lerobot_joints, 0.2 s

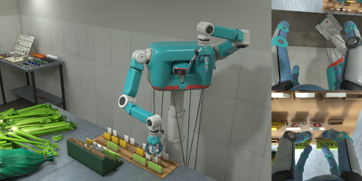R joints 16 22 -27 88 27 -91 33, 397 -250 84, 1 1 -100, 100 -7 1, 34, tips 0 -23 123, 24 0 123, 0 24 123, -24 0 123. L joints 114 27 -69 73 -67 103 -15, 419 -2 621, 0 0 -100, 0 -100 0, 126, tips 0 73 123, 73 0 123, 0 -73 123, -73 0 123. Torso joints 658. Base. Camera 1857 -574 1063, -92 13 -36, 14 99 1
{"right_j1.pos": 15.6, "right_j2.pos": 21.9, "right_j3.pos": -27.1, "right_j4.pos": 88.4, "right_j5.pos": 26.9, "right_j6.pos": -91.0, "right_j7.pos": 32.7, "right_grip.pos": 27, "right_thumb_x.pos": 0.0, "right_thumb_y.pos": -23.4, "right_thumb_z.pos": 122.6, "right_index_x.pos": 23.8, "right_index_y.pos": 0.0, "right_index_z.pos": 123.1, "right_middle_x.pos": 0.0, "right_middle_y.pos": 24.5, "right_middle_z.pos": 122.8, "right_ring_x.pos": -23.9, "right_ring_y.pos": 0.0, "right_ring_z.pos": 123.3, "left_j1.pos": 114.3, "left_j2.pos": 27.0, "left_j3.pos": -68.6, "left_j4.pos": 72.8, "left_j5.pos": -66.5, "left_j6.pos": 103.5, "left_j7.pos": -15.4, "left_grip.pos": 100, "left_thumb_x.pos": 0.0, "left_thumb_y.pos": 72.7, "left_thumb_z.pos": 123.1, "left_index_x.pos": 72.8, "left_index_y.pos": 0.0, "left_index_z.pos": 123.1, "left_middle_x.pos": 0.0, "left_middle_y.pos": -72.8, "left_middle_z.pos": 123.1, "left_ring_x.pos": -72.8, "left_ring_y.pos": 0.0, "left_ring_z.pos": 123.1, "t1.pos": 657.7, "forward.pos": 0.0, "left.pos": 0.0, "turn_left.pos": 0.0}

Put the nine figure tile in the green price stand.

{"right_j1.pos": 14.4, "right_j2.pos": 20.2, "right_j3.pos": -28.9, "right_j4.pos": 85.4, "right_j5.pos": 24.9, "right_j6.pos": -87.3, "right_j7.pos": 32.8, "right_grip.pos": 22, "right_thumb_x.pos": 0.0, "right_thumb_y.pos": -19.9, "right_thumb_z.pos": 122.6, "right_index_x.pos": 18.9, "right_index_y.pos": 0.0, "right_index_z.pos": 123.1, "right_middle_x.pos": 0.0, "right_middle_y.pos": 20.5, "right_middle_z.pos": 122.8, "right_ring_x.pos": -18.9, "right_ring_y.pos": 0.0, "right_ring_z.pos": 123.2, "left_j1.pos": 114.3, "left_j2.pos": 26.9, "left_j3.pos": -68.6, "left_j4.pos": 72.8, "left_j5.pos": -66.6, "left_j6.pos": 103.5, "left_j7.pos": -15.5, "left_grip.pos": 100, "left_thumb_x.pos": 0.0, "left_thumb_y.pos": 72.7, "left_thumb_z.pos": 123.1, "left_index_x.pos": 72.8, "left_index_y.pos": 0.0, "left_index_z.pos": 123.1, "left_middle_x.pos": 0.0, "left_middle_y.pos": -72.8, "left_middle_z.pos": 123.1, "left_ring_x.pos": -72.8, "left_ring_y.pos": 0.0, "left_ring_z.pos": 123.1, "t1.pos": 657.7, "forward.pos": 0.0, "left.pos": 0.0, "turn_left.pos": 0.0}
